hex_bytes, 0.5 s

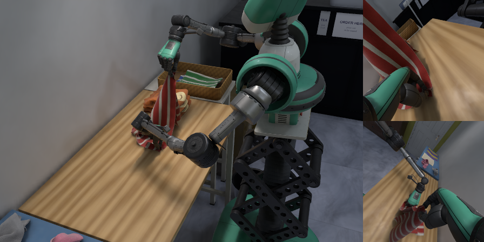R -56 670 1395, 0 100 0, -51 0 -86, 0, tips 15 40 122, 17 54 123, 7 45 63, -10 43 56, -22 42 51. L -126 964 1279, 0 100 0, -37 0 -93, 0, tips 15 -40 123, 16 -54 124, 6 -44 63, -10 -42 56, -22 -42 51. Base. Camera 978, -1 55 84, 100 3 0

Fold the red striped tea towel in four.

7FF7FE7DB800800800FFF80080080080080080080080080080080080080080080080E81A6C28097FF802FFF800800800800800800800800800800800800800800800800800800
